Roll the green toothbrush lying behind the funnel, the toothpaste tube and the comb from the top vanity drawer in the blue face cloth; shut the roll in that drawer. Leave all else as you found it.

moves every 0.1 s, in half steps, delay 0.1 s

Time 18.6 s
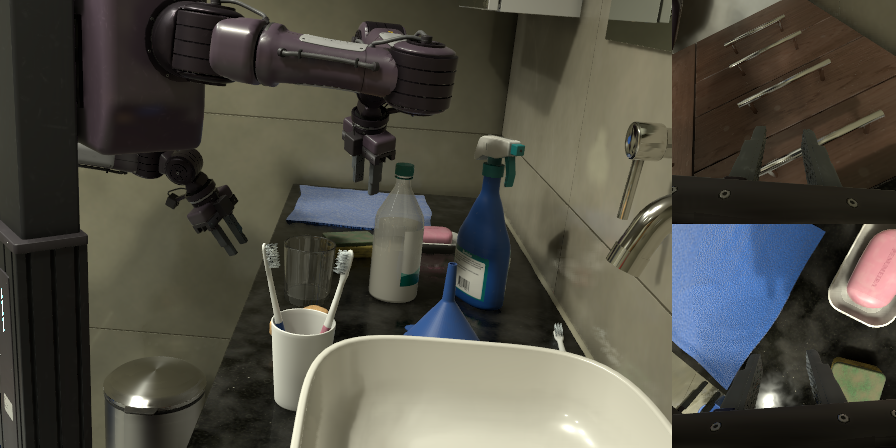C517 R520585607503594533555526421042e530522512 L457634643555583510542462583034e340576619

L517494524514532488500
L515494524514532488500
L515492524514534488500
L513494522514534488500
L516496523514532488500
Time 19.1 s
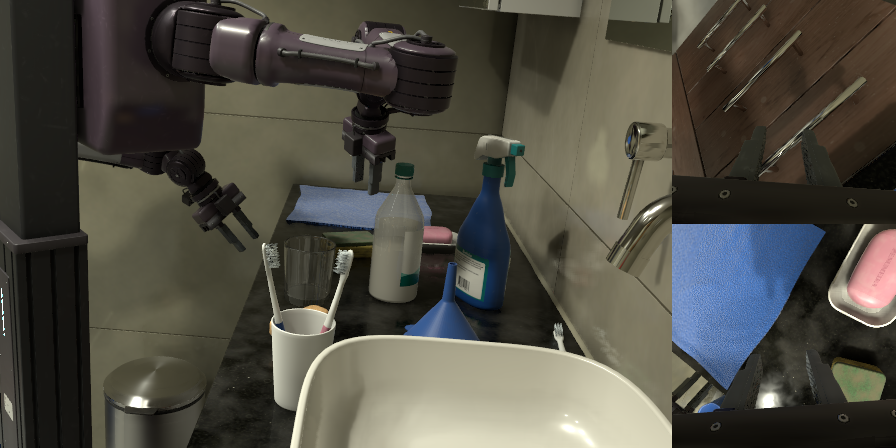C517 R520585607503594533555526421042e530522512 L462633650566575502559447561034e341574630

L519496521512532486500
L522500514512532486500
L523504508512532486500
L523506505514532485500
L522508504514532485500
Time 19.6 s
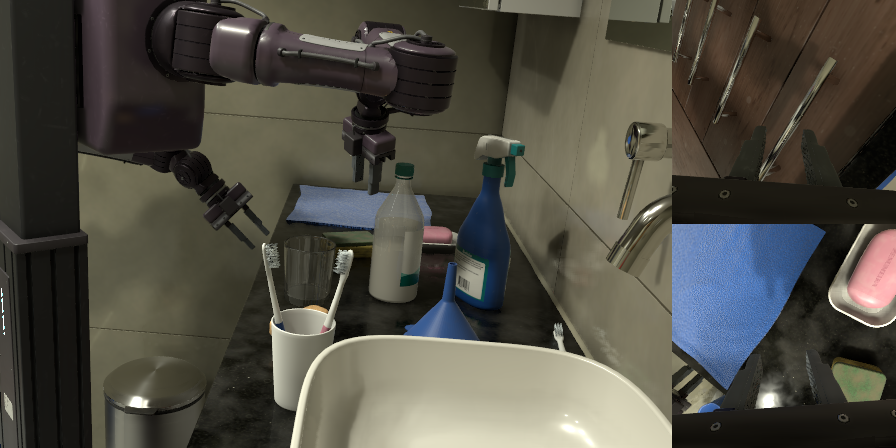C517 R520585607503594533555526421042e530522512 L468633655573567489566433533034e345574641

L522510499513530484500
L523512498513530484500
L522512497513530484500
L523512494513528484500
L527518490507516490500
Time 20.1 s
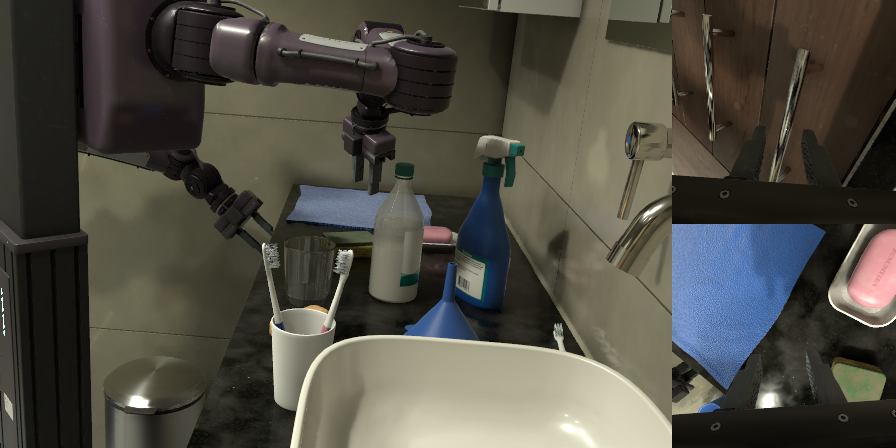C517 R520585607503594533555526421042e530522512 L474636655577558474561421505034e353575648

L532520487503506498500
L522512489
hold
hold
L497498500500500500466
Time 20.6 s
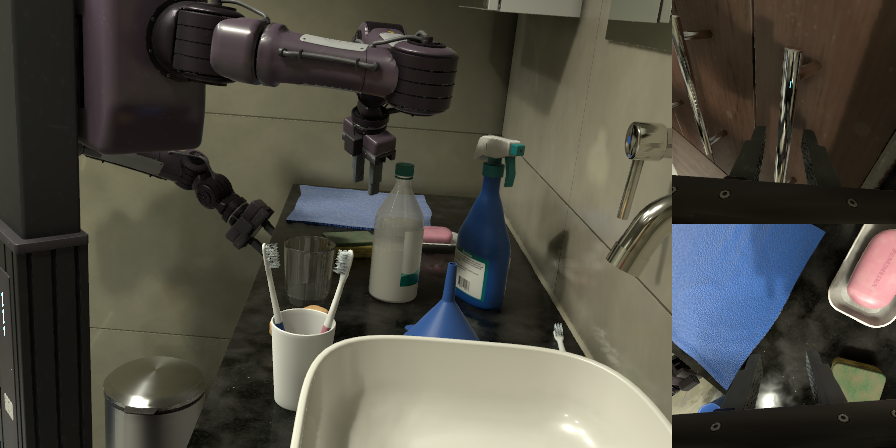C517 R520585607503594533555526421042e530522511 L481640653578556470558418497034e360577649

hold
hold
hold
hold
hold
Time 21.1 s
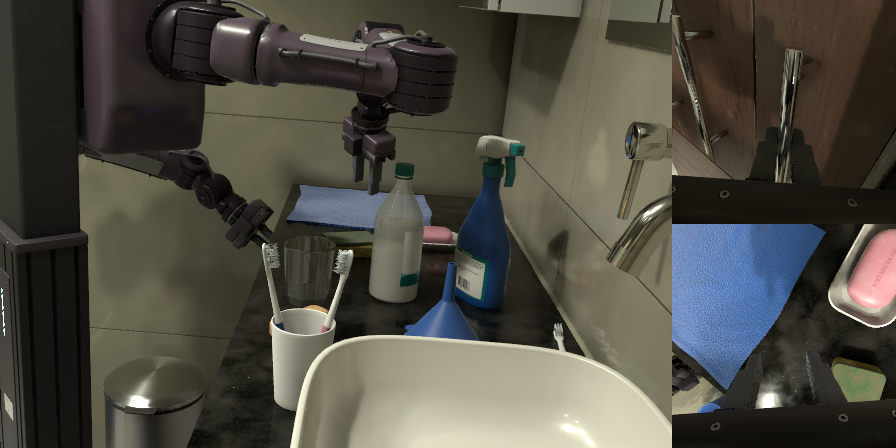C517 R520585607503594533555526421042e530522511 L480640653577556470558418497012e360577649

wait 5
L499496498
hold
hold
Le500496507
Le498482528
Le498468546
Le500462549
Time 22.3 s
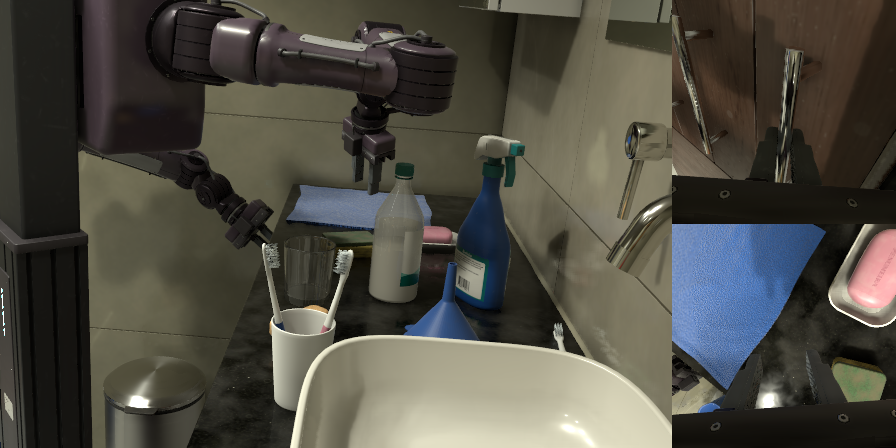C517 R520585607503594533555526421042e530522511 L480640653578556470558418498012e359576651

Le502462548
Le506464547
Le510466542
Le513466540
Le515468536
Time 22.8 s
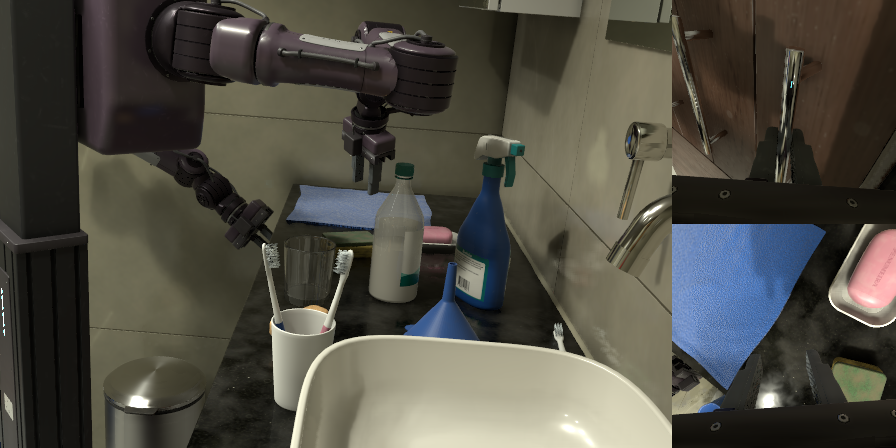C517 R520585607504594533555526421042e530522511 L480640653578555470557418498012e360566664

Le517468534
Le520470532
Le521472529
Le521472527
Le522474524
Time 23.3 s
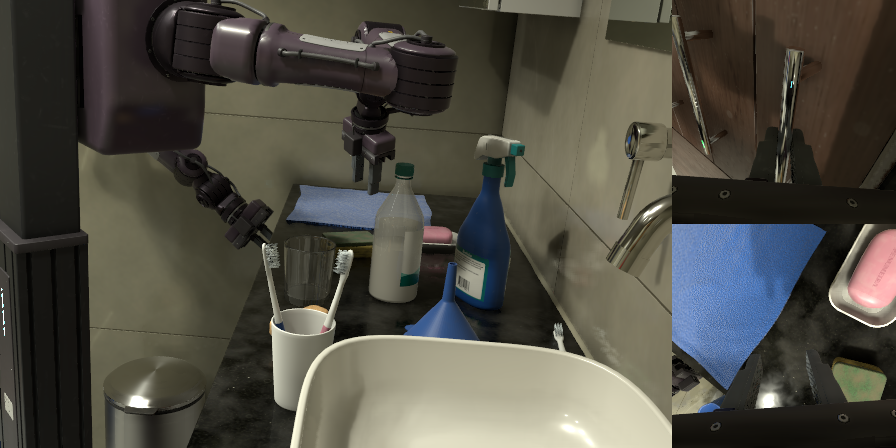C517 R520585607503594533555526421042e530522511 L480640653578555470557418498012e364557672

L498498497e523474523
Le526474523
Le523480518
hold
hold
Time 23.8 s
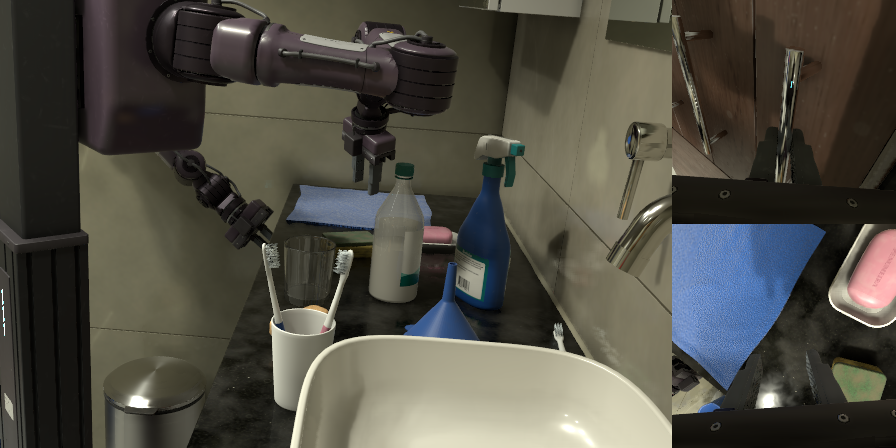C517 R520586607503594533555526421042e530522511 L480640653578555471557418498012e369550678

hold
L470498499500500503500
L438498500500500507500
L408498502500500510500
L391498502501502512500
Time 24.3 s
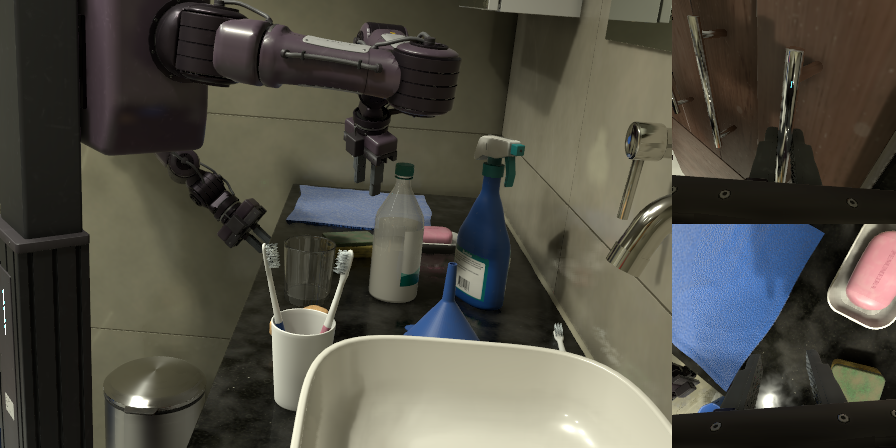C517 R521586607503594533555526421042e530522511 L474640654576557471559420498012e366548679

L389498503501502512500
L396498502501500512500
L401498502501500512500
L402498503501500512500
L401498502501502512500
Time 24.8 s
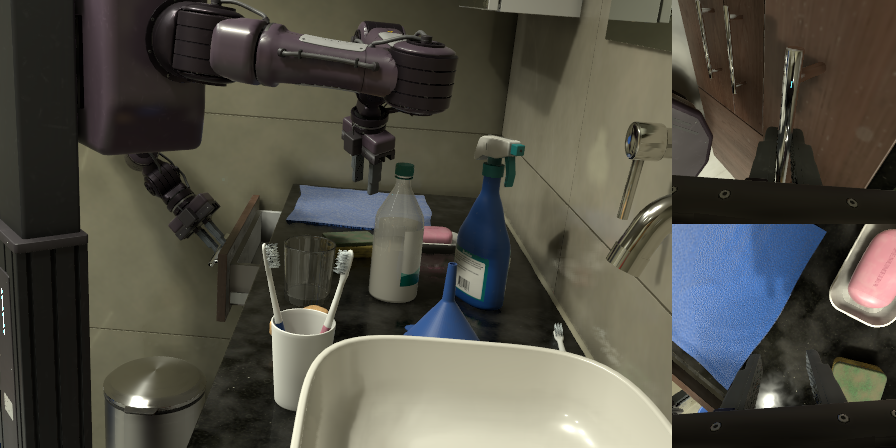C517 R520585607503594533555526421042e530522511 L445640655571565471567426497012e351535677

L399500503501502512500
L396498502502500513500
L396498502502500513500
L399498503501500512500
L399498503501502512500
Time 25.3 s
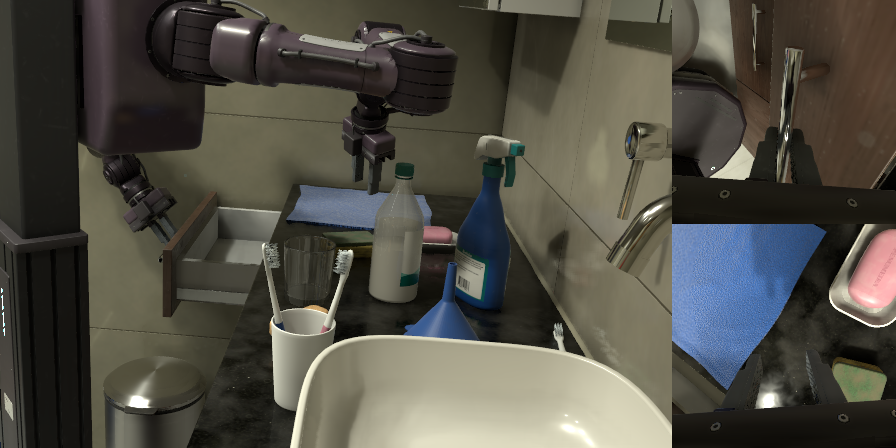C517 R520585607503594533555526421042e530522511 L417641656563572471574433497012e342522673

L399498503501502512500
L402498503501500512500
L419498503503500510500
L440500501500500507512
L468500500
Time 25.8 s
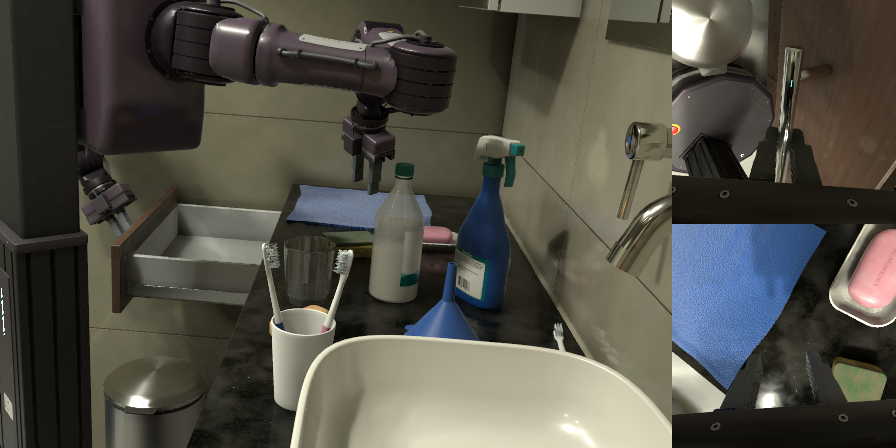C517 R520585607504594533555526421042e530522512 L393641657556577471580440496012e338511670

L487500499501500502500
hold
hold
hold
R504498495 L499494498
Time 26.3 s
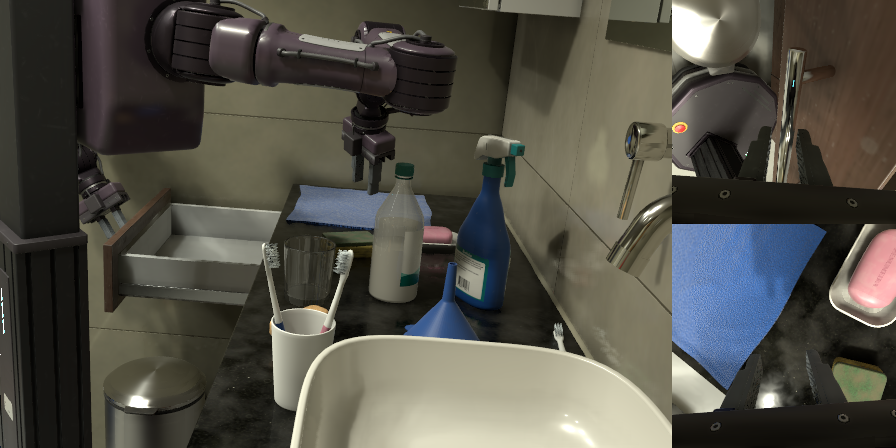C517 R520585607503594533555526421042e530522512 L390641657556578471581441496024e338510670

R518490484498496497500e500484493 L485472506e487474485
R535486473494488495500e500468490 L473446514501500502500
R552504470489480491500e501466494 L482422513502498503500
R566528473485476489500 L500410507503498505534
R577536474485474489500 L528412505506498508500
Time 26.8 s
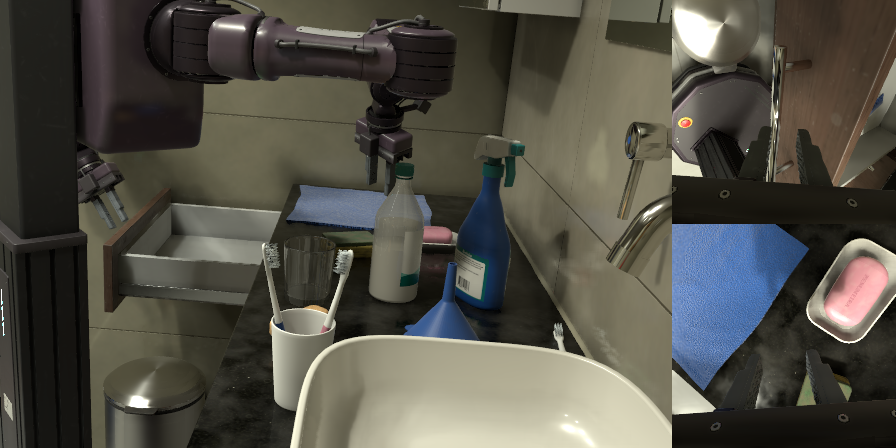C517 R529586602505596527565518426042e529517510 L386628660554579473582443496024e334500665

R585532471483472490500 L549422507505498511500
R589520466485470493500e502458516 L569440510505498514500e501474480
R589510459485468496500e500448514 L580460512504496517500e500502497
R587500450487468495500e498460511 L585482516506496518500
R581498445486470498500e498470511 L589498518508498519500
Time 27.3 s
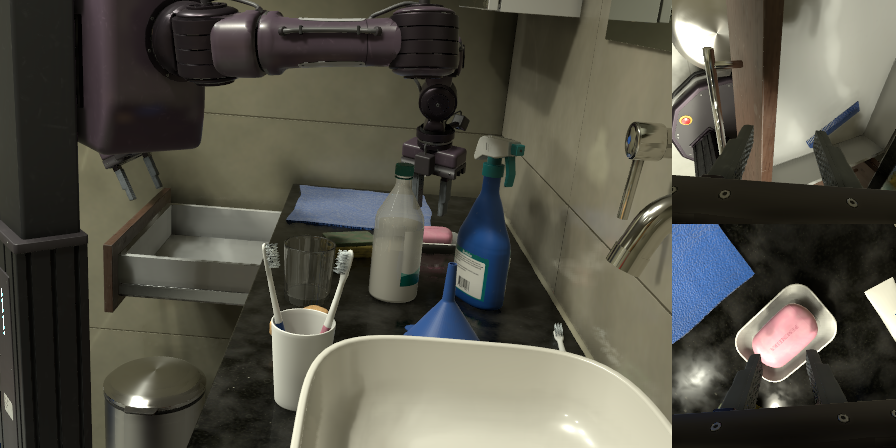C517 R553592593505599514584503446042e530510513 L403612663544587479589454496058e333487657

R578492444486470498500e499476516 L594504519508498519500
R571494445485468496500 L593504520508496519500
R565498444485468493500 L591502521508496519500
R561502444485470493500 L590502520508498519500
R552514453488480494500 L578502516507500517500
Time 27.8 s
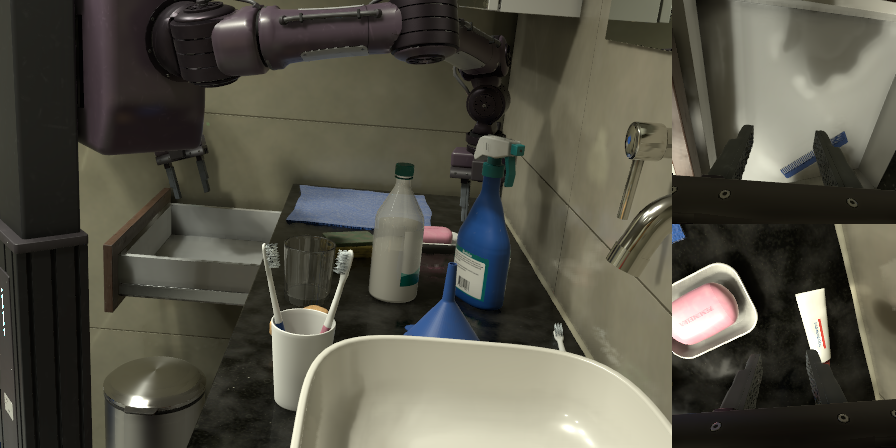C517 R574592578506600503596495473042e529505516 L429613669529595486596471496058e340511672

R542526463492488496500 L561502510508500514500
R523520477496494498500 L533500506504500509500
hold
L496500498
hold
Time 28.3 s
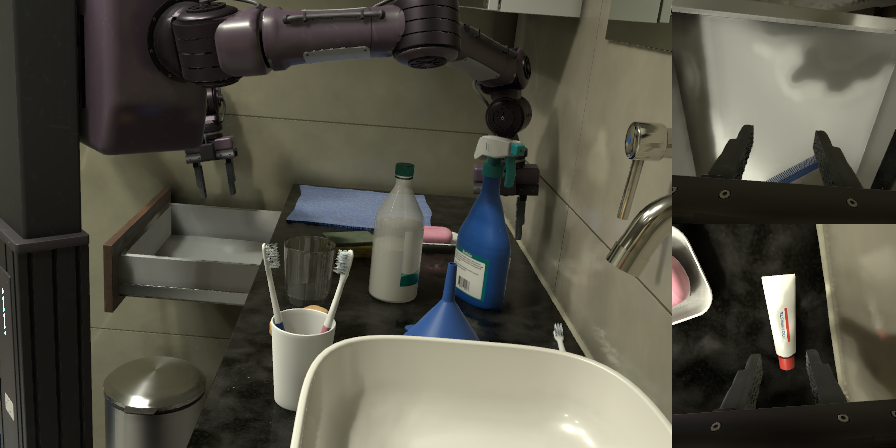C517 R581596572508600498598491482042e530506518 L440613672520597490598479495058e354531679

hold
hold
hold
R500500497 L499502498
hold
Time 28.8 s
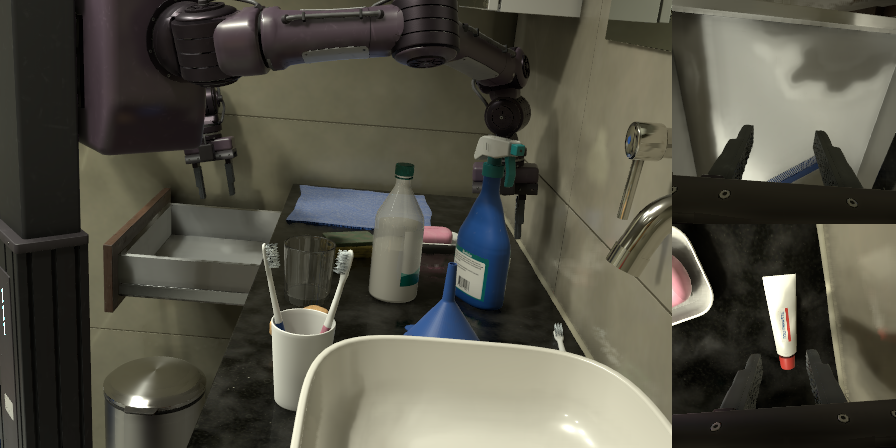C517 R581596572509600498598491481042e530506518 L440613672520597490598479495058e354531679

hold
hold
L513512494506508498500
L528524488512518496500
L537530476515526497500
L541530471516530498500
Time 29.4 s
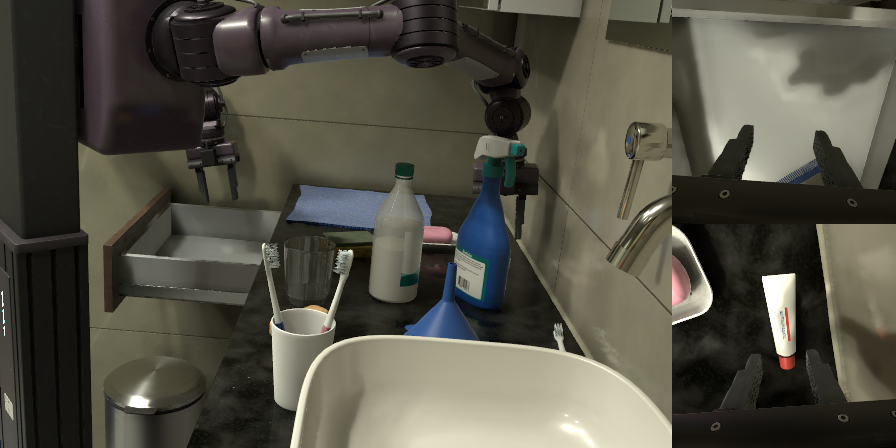C517 R581596572509600498598491481042e530506518 L443617670521598493597479488058e356535680

L537532466516530498500
L531532461514530500500
L525532455514532502500
L524530454514532502500e549534497
L520528452511532502500
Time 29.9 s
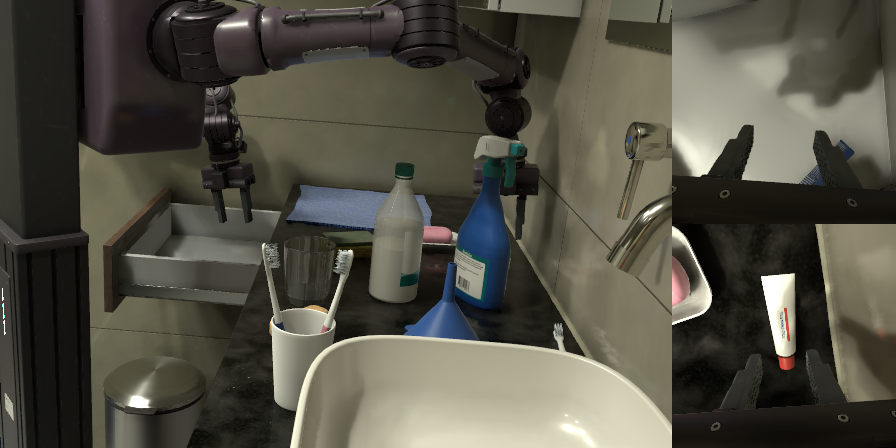C517 R582596572509600498598491481042e530506518 L453626661519598500589482457058e368547680

R497500500 L517526448511532502500
L514524444513532501500
L513518442513532498500
L510508441513532498500
L506502439515530497500
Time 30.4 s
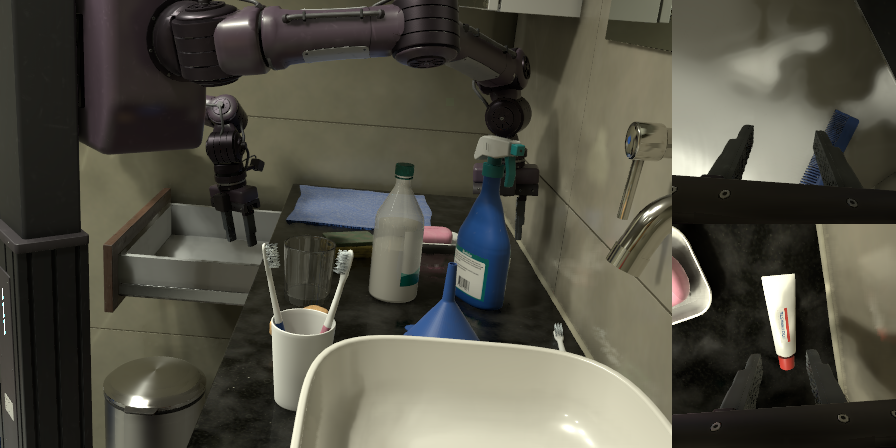C517 R582596572509600498598491481042e530506518 L458633646519598506571490431058e379555677

L506496439515530494500
L505492438517528493500
L506494442514522495500
L507500448509514496500
L505502469505506497500
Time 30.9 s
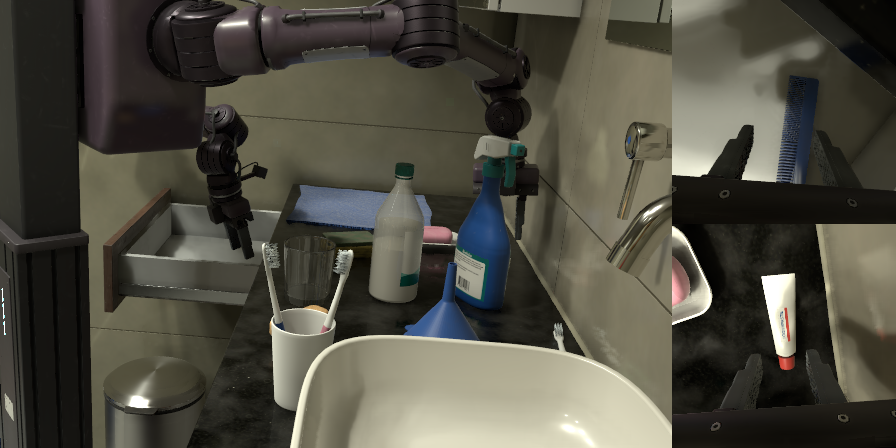C517 R582596572509600498598491481042e530506518 L460632630526596514550499414058e388562673

hold
L497498500
hold
hold
hold
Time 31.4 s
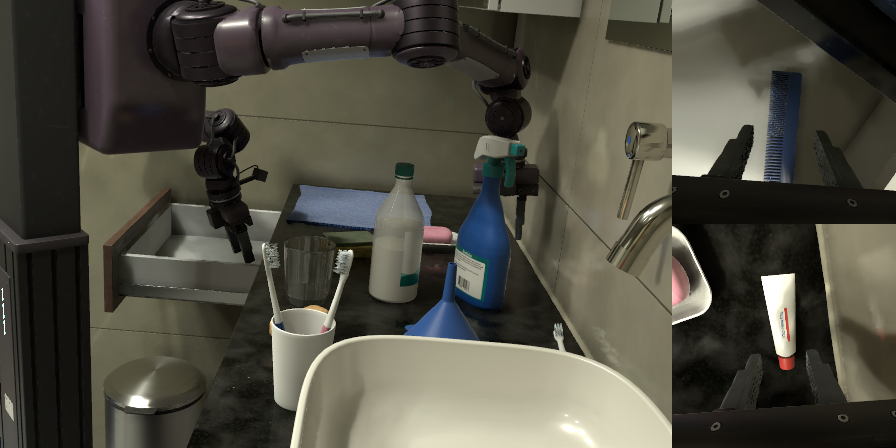C517 R582596572509600498598491481042e530506518 L461632626528595515548500412058e391564671

hold
hold
L496498501
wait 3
R499524498500502500500 L500526500
R500550500500504500500 L503554500500502503500
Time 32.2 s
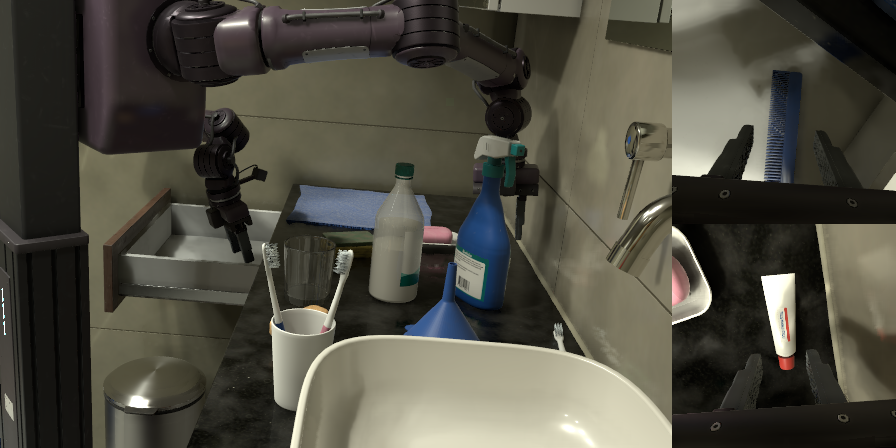C517 R582597572509600499598491481042e530506518 L461633626528595515548500412058e390564671

R502558499 L504558502
R503548500500502500500 L510548503
R500534500 L508534504
R497520500 L504522502
R496508498
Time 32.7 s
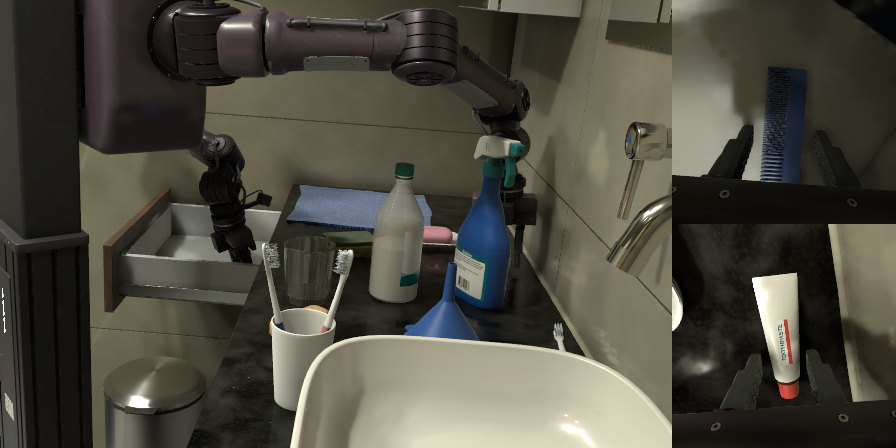C517 R583610572508600498597492479042e531512521 L463646627526595515547501412058e389564671

R497500500 L498502501
hold
R498498501500500500496 L498502501500500500496
hold
hold
R497498500
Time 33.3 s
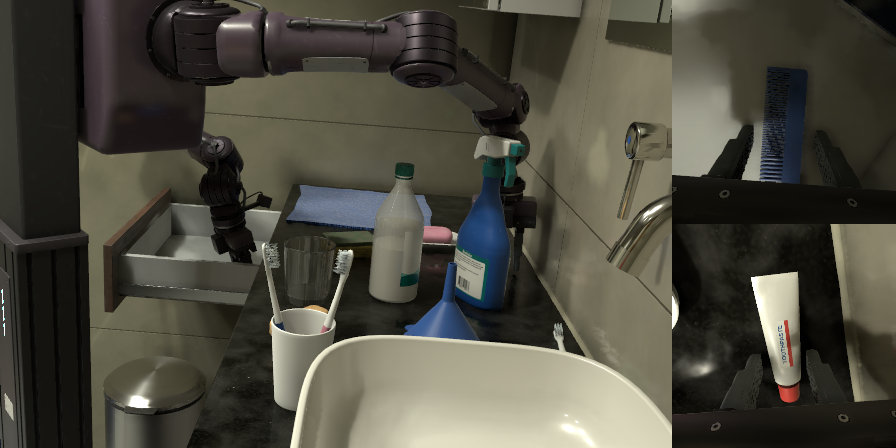C517 R583611571508600498597492479042e531513522 L463647627527595514547500412058e389564672

L497502502500500500496
R497498500500500500496
L497502500500500500496
R497498500500500500496
L497502500500500500496
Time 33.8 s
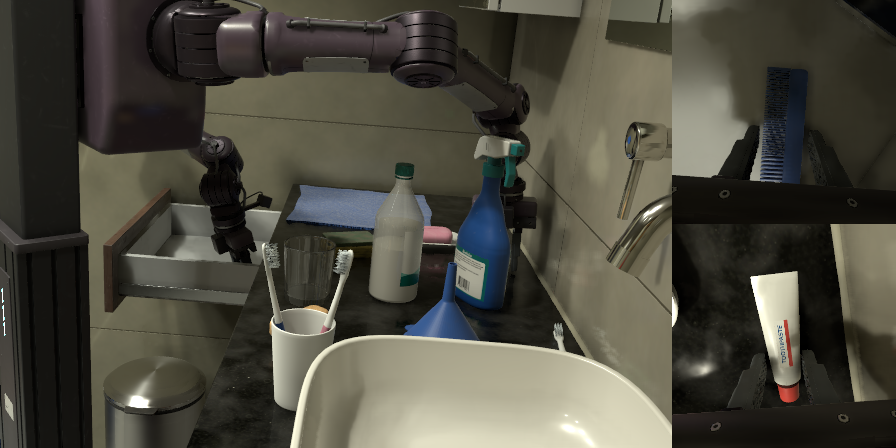C517 R583611571508600498597492479034e531513522 L463647627527595514547500412046e389564672

R497496500502500499496
L497502500500500500496
R497498500500500500496
L498502501500500500496
hold
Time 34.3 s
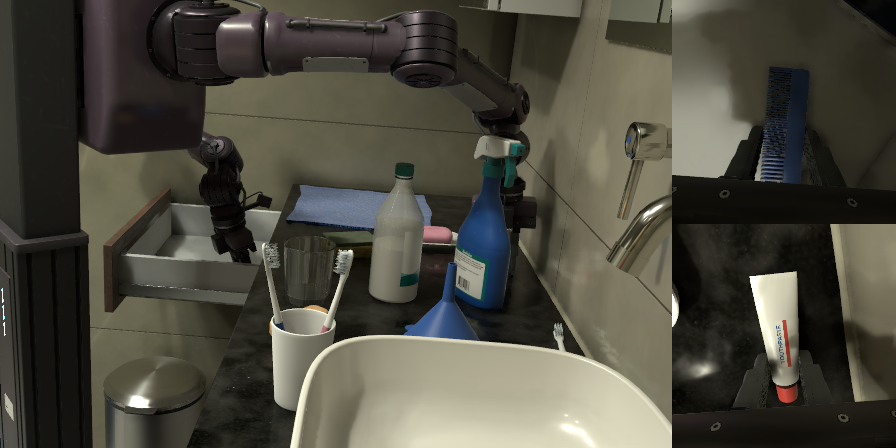C517 R583611571508600499597492479028e531513521 L463647627527595514547500412040e389564672

hold
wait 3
R496494501
hold
hold
hold
